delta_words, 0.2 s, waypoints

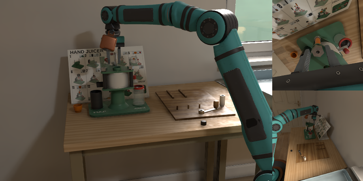R -118 278 1448, 0 100 0, 100 0 2, 40. Camera 505, -1 29 96, 100 3 0

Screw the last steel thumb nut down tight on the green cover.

R down 1 ccw 9
